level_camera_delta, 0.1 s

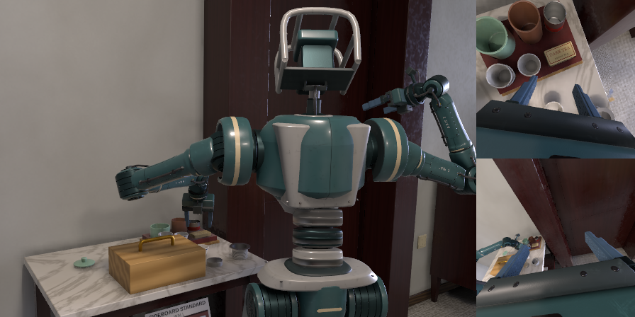R 466 45 1532, -61 35 72, 78 10 62, 110. L -135 479 1621, -1 92 40, 100 1 1, 70. Base. Camera 582, 0 14 99, 100 -2 0

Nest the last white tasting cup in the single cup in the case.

R500500500 L510514456499483499500 B500500500
